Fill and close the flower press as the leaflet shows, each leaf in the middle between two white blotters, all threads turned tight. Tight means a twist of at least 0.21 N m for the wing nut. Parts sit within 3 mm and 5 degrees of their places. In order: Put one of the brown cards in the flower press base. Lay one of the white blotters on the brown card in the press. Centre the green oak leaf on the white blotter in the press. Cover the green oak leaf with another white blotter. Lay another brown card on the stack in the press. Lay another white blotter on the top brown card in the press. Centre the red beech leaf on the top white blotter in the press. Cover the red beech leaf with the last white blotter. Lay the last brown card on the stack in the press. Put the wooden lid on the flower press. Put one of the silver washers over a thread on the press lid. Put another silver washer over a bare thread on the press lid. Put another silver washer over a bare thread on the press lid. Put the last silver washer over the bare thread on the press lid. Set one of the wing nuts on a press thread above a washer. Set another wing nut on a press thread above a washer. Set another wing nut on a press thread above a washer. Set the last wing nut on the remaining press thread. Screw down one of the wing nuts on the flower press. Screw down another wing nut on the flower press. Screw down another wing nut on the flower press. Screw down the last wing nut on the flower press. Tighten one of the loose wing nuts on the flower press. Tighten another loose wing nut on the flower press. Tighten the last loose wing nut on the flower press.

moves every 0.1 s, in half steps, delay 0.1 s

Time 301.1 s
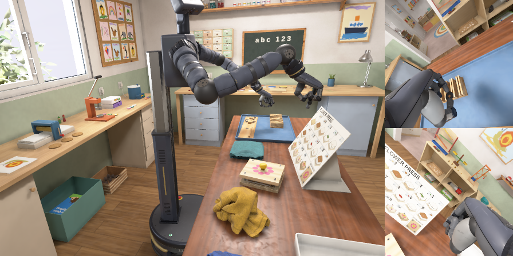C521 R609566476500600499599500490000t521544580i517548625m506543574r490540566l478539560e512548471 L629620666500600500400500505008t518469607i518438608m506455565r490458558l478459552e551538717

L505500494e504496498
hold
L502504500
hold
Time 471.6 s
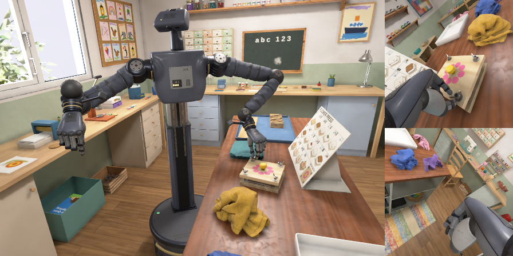C521 R402587435499600500523500403000t521544580i517548625m506543574r490540566l478539560e365569526 L572641519502599485461515591004t515467625i516440626m507457571r490459561l478460556e616557595

Lm500500502l500500502
Lr500500502
L500500500r500499501
L500488500r500499501
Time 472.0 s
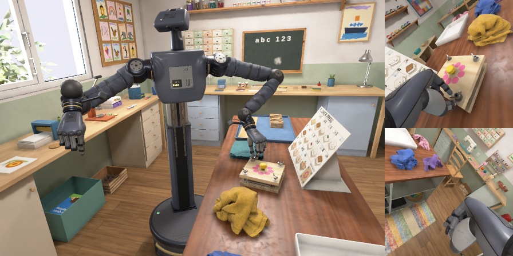C521 R402587435499600500523500403000t521544580i517548625m506543574r490540566l478539560e365569526 L572641519502599485461515591004t515467625i516440626m507457574r490461565l478461560e616557595

L502474500
L502464500
L500460500
L502454500
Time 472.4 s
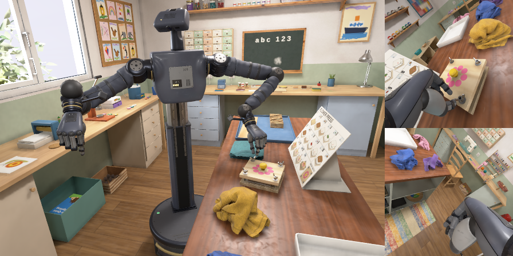C521 R402587435499600500523500403000t521544580i517548625m506543574r490540566l478539560e365569526 L572634520502599485461515591004t515467625i516440626m507457574r490460566l479461560e617555596

L502452500
L500460500
L500472498
L502488500
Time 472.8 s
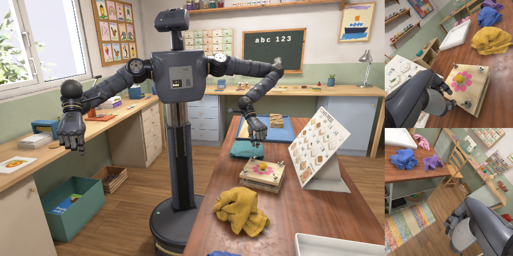C521 R402587435499600500523500403000t521544580i517548625m506543574r490540566l478539560e365569526 L572624520502599485461515591004t515467625i516440626m507457574r490460566l479461560e618550599

hold
hold
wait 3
R502504500 Le501490494
Re500492502 L502504498e501488492
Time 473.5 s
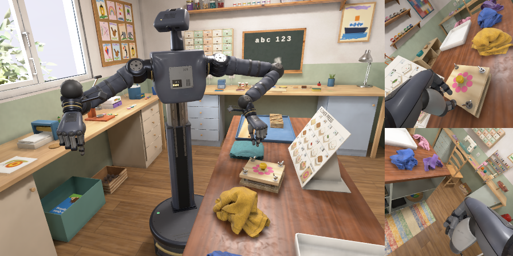C521 R402587435499600500523500403000t521544580i517548625m506543574r490540566l478539560e365569526 L572623520502599485461515591004t515467625i516440626m507457574r490460566l479461560e618549600

Re500486504 L502504498e499488494
Re499480506 Le499486494
Re499476508 Le497482490
Re499474508 Le497480488
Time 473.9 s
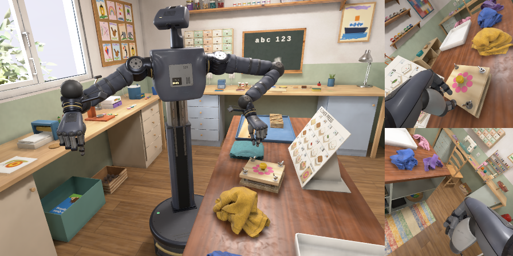C521 R402587435499600500523500403000t521544580i517548625m506543574r490540566l478539560e365566527 L572623519502599485461515591004t515467625i516440626m507457574r490460566l479461560e618547598

Re501474508 Le497480488
Re501474508 Le497478490
Re501472508 Le495480489
Re501472508 Le495478489
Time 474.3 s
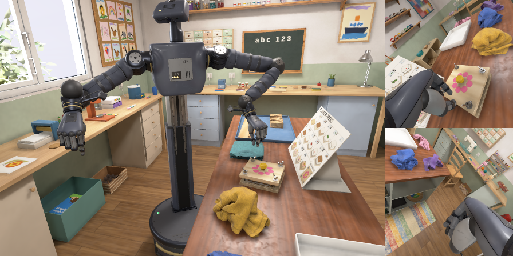C521 R402587435500600500523500403000t521544580i517548625m506543574r490540566l478539560e365561529 L572623519502599485461515591004t515467625i516440626m507457574r490460566l479461560e617543596

Re503472508 Le495478487
Re503476506 Le495480489
R502502500e502480504 Le497486494
R500500500e500486502 L500502500e498490496
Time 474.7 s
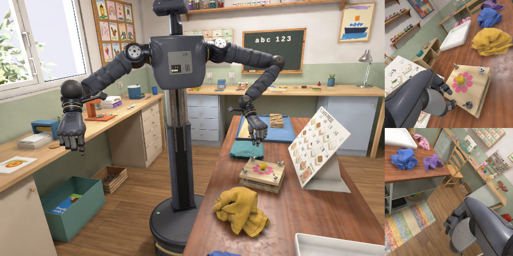C521 R402587435500600500523500403000t521544580i517548625m506543574r490540566l478539560e366555531 L572623519501599485461515591004t515467625i516440626m507457574r490460566l479461560e616538593

Re500490502 L502500500e498492498
hold
hold
hold
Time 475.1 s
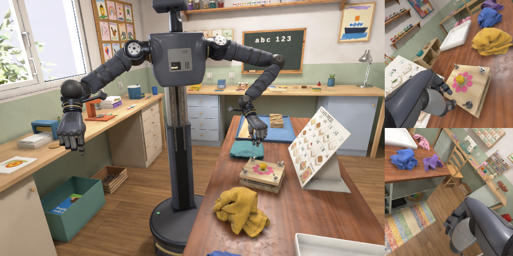C521 R402587435500600500523500403000t521544580i517548625m506543574r490540566l478539560e366553531 L572623519502599485461515591004t515467625i516440626m507457574r490460566l479461560e615537593

hold
L500506498502514498500i500499500
L498510498504532498500t500502500i500498500
L496514496508552497500
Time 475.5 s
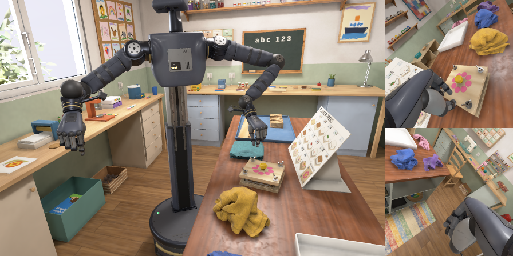C521 R402587435500600500523500403000t521544580i517548625m506543574r490540566l478539560e366553531 L572624519501599486468514594004t515467625i516439626m507457574r490460566l479461560e615537593

L495518493512566497500
L493522493514572497500
R502502498 L493520493512570497500e505472474
L493518493510560497500e502470456
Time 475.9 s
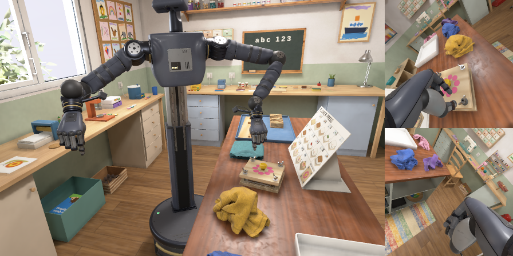C521 R402587435499600500523500403000t521544580i517548625m506543574r490540566l478539560e366553531 L570628519499600495515505599007t515469625i516438626m507457574r490460566l479461560e617533593

L495520493506548499500
L498528496504530498500
L500532500502514500500
L500524502502506500500
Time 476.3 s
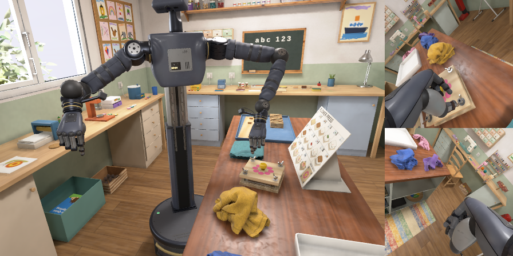C521 R402587435499600500523500403000t521544580i517548625m506543574r490540566l478539560e366554531 L569632517500600499544501590007t515469625i516438626m507457574r490460566l479461560e616529584

hold
hold
hold
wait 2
Le501488492
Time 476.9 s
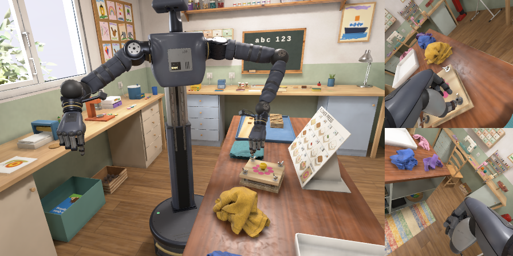C521 R402587435499600500523500403000t521544580i517548625m506543574r490540566l478539560e366554531 L569634518500600500545500589007t515469625i516438626m507457574r490460566l479461560e616530582

Le500484484
hold
Le501488492
hold
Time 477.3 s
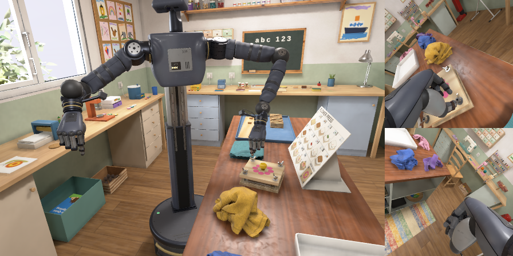C521 R402587435499600500523500403000t521544580i517548625m506543574r490540566l478539560e366553531 L569634518500600500545500589007t515469625i516438626m507457574r490460566l479461560e616528580

hold
hold
hold
Le499490490
hold
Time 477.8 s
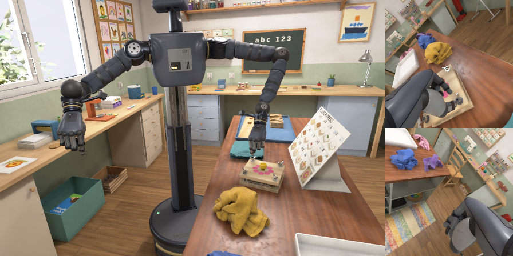C521 R402587435499600500523500403000t521544580i517548625m506543574r490540566l478539560e366553531 L569634518500600500545500589007t515469625i516438626m507457574r490460566l479461560e616528580

Le498488484
hold
hold
hold
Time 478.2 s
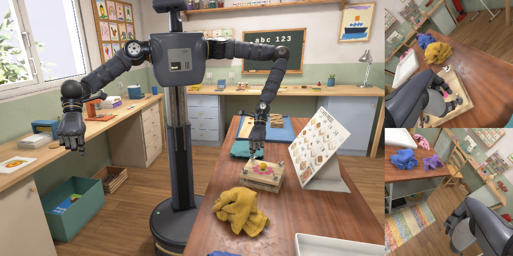C521 R402587435499600500523500403000t521544580i517548625m506543574r490540566l478539560e366554531 L569634518500600500545500589007t515469625i516438626m507457574r490460566l479461560e615526577

L502518500500496500500
L502532500500494500500
L500536500
L500532498500506500500
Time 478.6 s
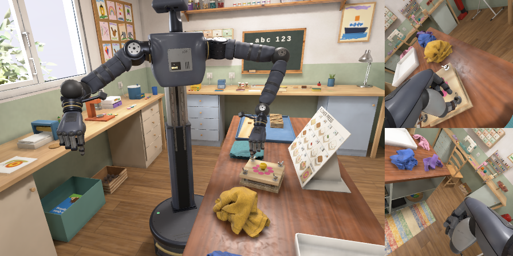C521 R402587435499600500523500403000t521544580i517548625m506543574r490540566l478539560e366554531 L569637518500600500543500590007t515469625i516438626m507457574r490460566l479461560e615529577

L500520498500548500500
L500508500500592500500
L500502498500612500500e485490448
L500502498500616500500e480512454
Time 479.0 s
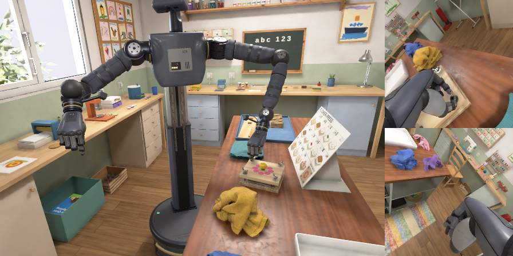C521 R402586435499600500523500403000t521544580i517548625m506543574r490540566l478539560e366553531 L569641518500600500570500571008t516470625i516438626m507457574r490460566l479461560e613530572

L504504500502618500500t498497499
L504502500502618500500t497497499
L502502498500618500500e458520432
L502502498500610500500i500501499
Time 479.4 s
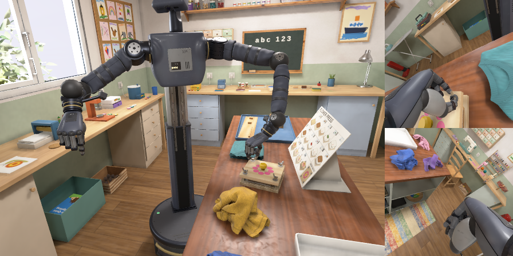C521 R402586435499600500523500403000t521544580i517548625m506543574r490540566l478539560e366553531 L569641518500600500600500494007t517469625i515437626m507457574r490460566l479461560e607533560

L502502498502570500500t497499499
L500500498502520500500t497501499i500499499
L500498498500460500500i499498500
L500494500498412500500t496502500
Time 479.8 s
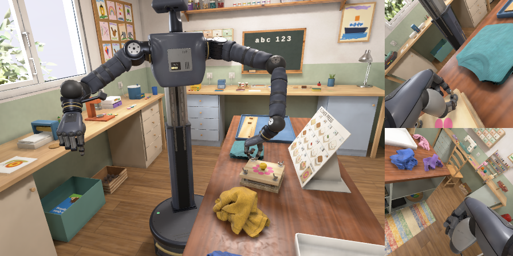C521 R402587435500600500523500403000t521544580i517548625m506543574r490540566l478539560e366554531 L569641518500600500584501446007t516469624i516438625m507457574r490460566l479461560e601536551

L502488500500388500500
L502482500500384500500t500501500
L500480500500384500500t502500500
L500482500498384500500
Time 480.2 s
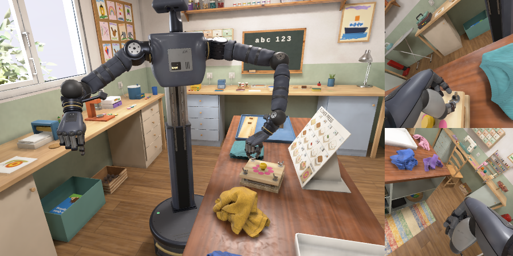C521 R402586435499600500523500403000t521544580i517548625m506543574r490540566l478539560e366554531 L569638518501600500599499516009t513470624i515436625m507457574r490460566l479461560e611532566

L498488498498384502500t502495500i501504499l500500499
L498496498498384502500t501498500i500502500l501500500
L500502498498384502500t501496499i501505499e499494494
L504504498500384500500t500501501i500499501e503538528
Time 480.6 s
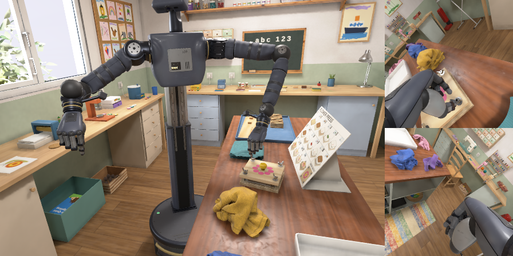C521 R402586435499600500523500403000t521544580i517548625m506543574r490540566l478539560e366553531 L569635517499600499543501590005t515468624i516438625m507457574r490460566l479461559e614524571

L505506507502386498500t500497499i500503499m500500499l500500499e497566532
L507504509502386498500t500503501i499498501m499500500l499500500
L504504504502386498500t500502500l500500501
L500504500502384498500t500502501l500500501
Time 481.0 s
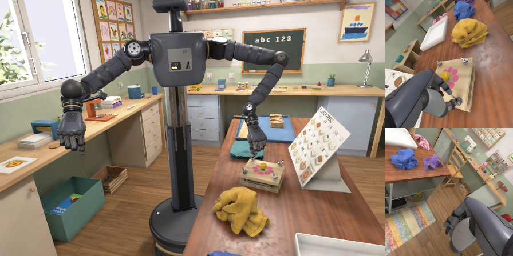C521 R402586435499600500523500403000t521544580i517548625m506543574r490540566l478539560e366553531 L570635517499600500471500596003t515466624i516440625m506457574r490460566l479461559e613534575

L498504500500384498500e457556444
L498508500500392498500
L498526500502432498500
L500542502502482500500
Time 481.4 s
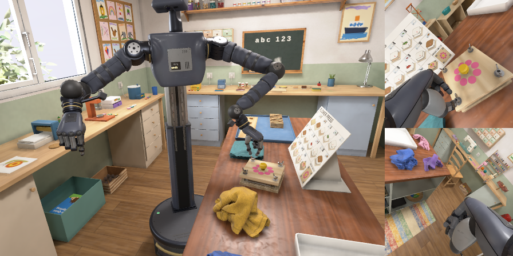C521 R402587435499600500523500403000t521544580i517548625m506543574r490540566l478539560e366553531 L570636517500600499410500543006t515469624i515438626m506457574r490460566l478461560e605546565

L502532500500544500500e508490505
L500514498500590500500e532460525
L500504498500612500500e542446542
L500502500500616500500
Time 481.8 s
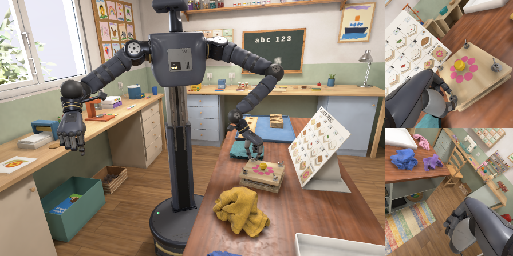C521 R402587435500600500523500403000t521544580i517548625m506543574r490540566l478539560e366553531 L570641517500600500421500561007t516469625i515437626m506457574r490460566l478461560e605546565

L500502502500618502500i500501499
L500502500500618502500t498499499
L500502500500618502500e522462538
L500502500500616502500
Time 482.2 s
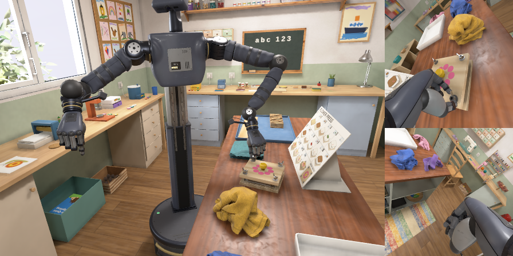C521 R402587435500600500523500403000t521544580i517548625m506543574r490540566l478539560e366553531 L569641517500600501494499600007t516469625i515437625m506457574r490460566l478461560e613536575

L500500500498616502500t497499500
L502500500498618502500t499497499i501503499l500500499
L502502498500618502500t499493498i501507498m500500497r500500498l501500497e485490450
L502502498500616500500t500493498i501507498r500500497e479506448
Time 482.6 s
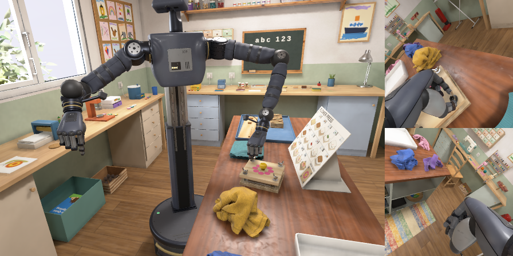C521 R402586435499600500523500403000t521544580i517548625m506543574r490540566l478539560e366554531 L569641518500600499571500570007t516469624i515438625m506457574r490460566l478461560e613530572

L502502500500616500500t499492498m501500497r500500497l501499497e475522451
L500500500502618500500m501500497r500500497l501500497
L500502500502618498500t499495499m500500497r500500497l500500498
L500502500502608500500t499497499i500503499m500500497r500500497l500500498
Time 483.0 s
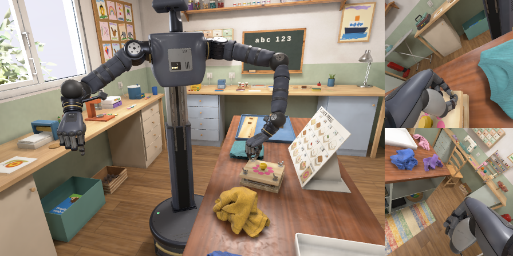C521 R402587435499600500523500403000t521544580i517548625m506543574r490540566l478539560e366553531 L569641518500600499600500493002t516466624i516441624m507456570r490460562l479460556e608534561

L500500498502570500500t499498500i500502500m500500497l500499498
L500500498502520500500t499499500i500501500r500499499
L500498500500458500500t499499500m500500501r500500501l500500501
L502496500500410500500t499500500i500499500
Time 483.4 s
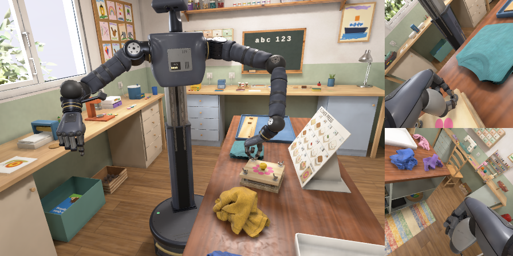C521 R402587435500600500523500403000t521544580i517548625m506543574r490540566l478539560e366553531 L569641518500600500584500446003t517466624i516441625m507456567r490460559l479460553e601535551

L502488500500390500500t500501500i500498500
L500482500498386500500t500503500m500500502r500500502l500500501
L500480498498384500500i499497500m500501503l500500502
L500480498498384502500t499501500i499499501m500501503r500500502
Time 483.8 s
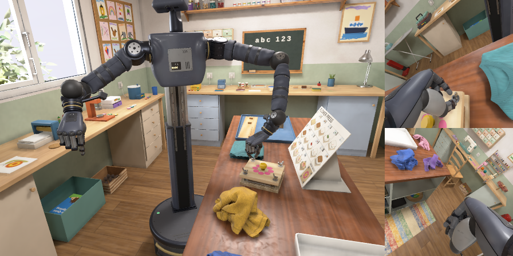C521 R402586435499600500523500403000t521544580i517548625m506543574r490540566l478539560e366553531 L569639518501600500599499516004t516467624i516440624m507456569r490460561l478460555e611531566

L498488498498384502500i499499501m500500502r500500502l500500502
L498496498498384502500m499500502r500500502e504472500
L500502496498384502500r500500502l500500502e503506512
L504506500500384500500m500499502r500500502e502546536
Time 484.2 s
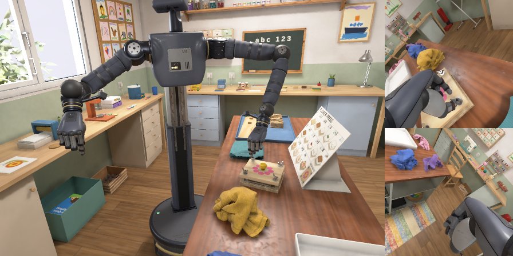C521 R402586435499600500523500403000t521544580i517548625m506543574r490540566l478539560e366553531 L569635517499600499553501585006t515468624i515438626m507457572r490460564l478460557e614524572

L503506506502384498500e497566534
L505504507502386498500l501501501
L502504502500386498500
L500502498500384498500e465554446
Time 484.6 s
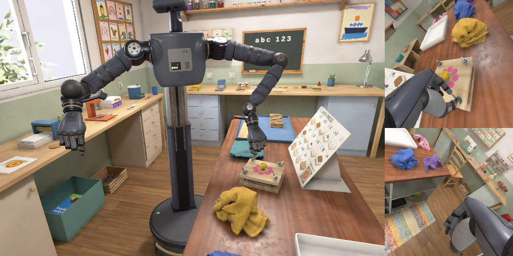C521 R402586435499600500523500403000t521544580i517548625m506543574r490540566l478539560e366554531 L570636518499600500471500596007t515468624i515438626m507456574r490460566l478461559e613536577

L498504500500384500500
L498506500500392498500e457550448
L498526502502432498500
L498540500
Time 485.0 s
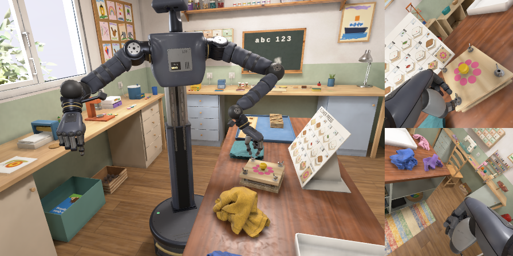C521 R402587435499600500523500403000t521544580i517548625m506543574r490540566l478539560e366553531 L570636518500600499410500543007t515468624i515438626m507456574r491460566l479461560e605547567

L500534502
L500514498500500500500
hold
hold
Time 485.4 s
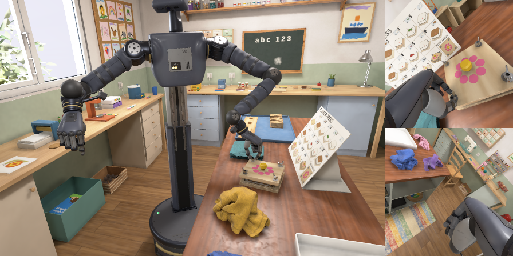C521 R402587435499600500523500403000t521544580i517548625m506543574r490540566l478539560e366553531 L570641518500600500406500533007t515468624i515438626m507456574r491460566l479461560e602552564

L502504500500546500500
L502504500500594500500e541452534
L502502502500614502500
L502502500500616502500e543438548
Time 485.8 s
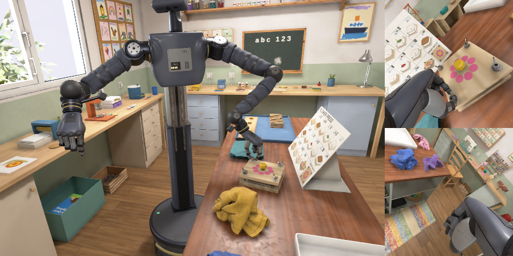C521 R402587435500600500523500403000t521544580i517548625m506543574r490540566l478539560e366553531 L570642517501600500421500561007t515469624i515438626m507456574r491460566l479461560e605548567

L500502500500618502500t499500500
L500502500500618500500t498500500
L500502502500618500500
L502502502500618502500t497499500
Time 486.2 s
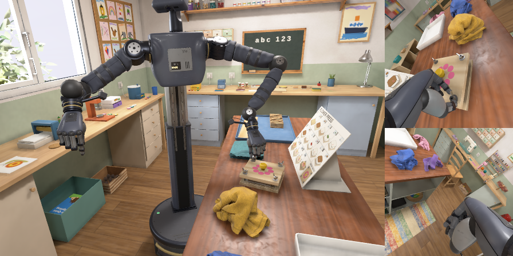C521 R402587435499600500523500403000t521544580i517548625m506543574r490540566l478539560e366553531 L569642517501600501494499600008t517469624i515438626m507456574r491460566l479461560e613537576

L502502500498616504500
L502502500500616502500t497499500
L502502500500618500500i500500499e485488446
L502500498500618500500e481510452
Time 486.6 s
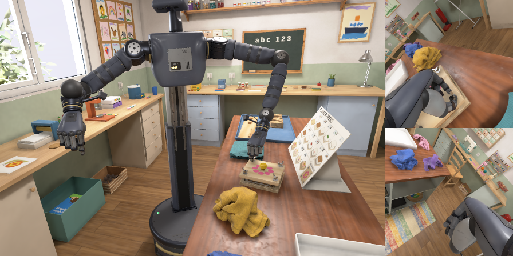C521 R402586435499600500523500403000t521544580i517548625m506543574r490540566l478539560e366553531 L569642518500600500571500570007t516469625i515437626m507456574r491460566l479461560e613530572

L504502500502616500500
L504502500502616500500
L502502498502616500500t497499500i500501501
L502502498500610500500t499498499i500499500e458520438
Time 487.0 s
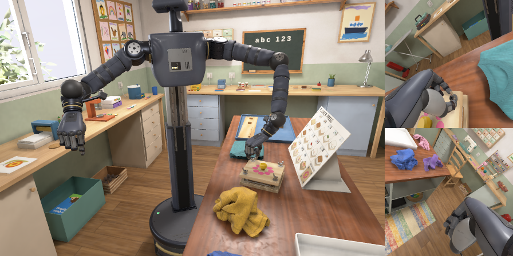C521 R402586435499600500523500403000t521544580i517548625m506543574r490540566l478539560e366553531 L569641518500600500600500493007t515469625i515437625m507456574r491460566l479461560e607533560

L502502498500570500500t500494498i501505499m500500499r500500499l500500499
L500502498502520498500i501506498m500500498r500500498l500500498
L500498500502458498500t499497499i500504499
L500494500500410500500t499502500i500499500m500501500r499500500l500500501
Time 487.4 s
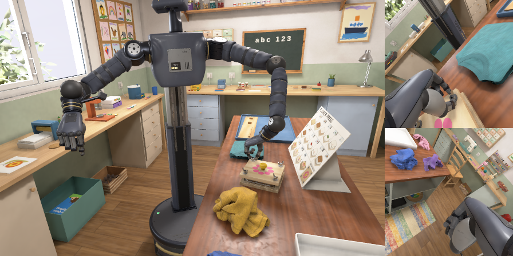C521 R402587435499600500523500403000t521544580i517548625m506543574r490540566l478539560e366554531 L569641518500600500584500446004t516466624i516439625m507456573r491460565l479461559e602536552

L502488500498390502500t499504501i499496501m500500502r499500502
L502482500498386500500i499496501r500500502
L502480500500384500500
L500480498500384502500t500499500
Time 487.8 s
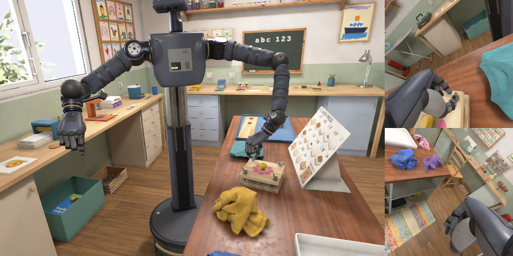C521 R402586435499600500523500403000t521544580i517548625m506543574r490540566l478539560e366554531 L570639518501600500599499516008t515469624i515437625m507456574r490460566l479461559e611532567

L498488498498384502500t500499500i500501500
L498496496498384502500e501460486
L500500496498384500500e499490492
L504504500500384498500e502536524
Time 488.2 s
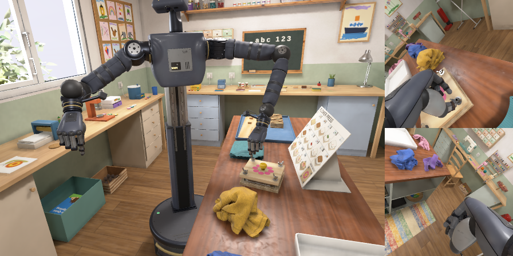C521 R402586435499600500523500403000t521544580i517548625m506543574r490540566l478539560e366554531 L569635517499600500553501585007t515469625i515437625m507456574r490460566l479461559e614524572

L505506507502386498500e497564532
L505506509502386498500
L504504504500384498500
L500504500500384498500e465556448
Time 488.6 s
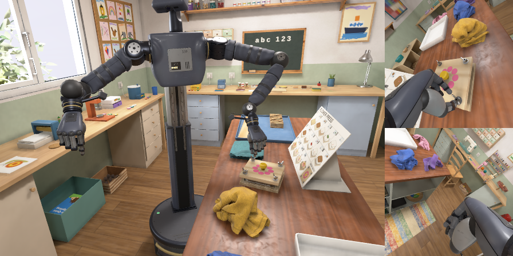C521 R402586435499600500523500403000t521544580i517548625m506543574r490540566l478539560e366553531 L570636518499600500471500596007t515469625i515438625m507456574r490460566l479461559e613534575

L498504498500386498500
L498506498500394498500e457552450
L500526502502432500500
L500542502502482500500
